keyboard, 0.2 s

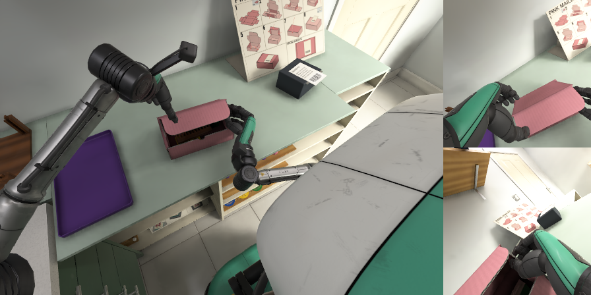R 5 462 446, -62 3 78, 77 -18 61, 0, tips 18 39 123, 21 55 126, 3 52 126, -12 50 121, -28 51 110. L -138 367 368, 18 98 8, 38 1 -92, 61, tips 15 -9 124, 21 -85 126, 4 -84 125, -13 -85 122, -27 -88 109. Base. Camera 1464, -2 83 56, 100 3 0

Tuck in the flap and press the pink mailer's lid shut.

L> d36 f14 w22 k10 e5 j3
